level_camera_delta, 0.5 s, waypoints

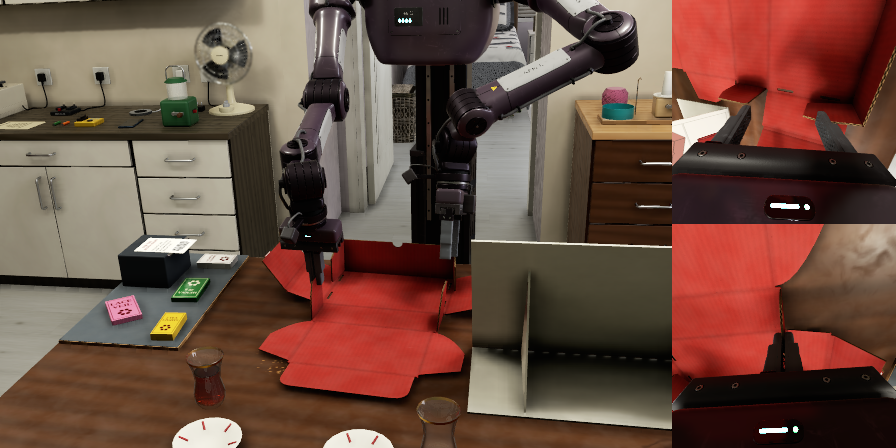R -68 585 1257, 4 99 14, -96 0 28, 2. L 192 556 1283, -10 94 -33, 28 34 90, 84. Base. Camera 658, -2 35 93, 100 5 0

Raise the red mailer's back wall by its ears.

R509503532448501516498 L501503501500500500501 B500500500
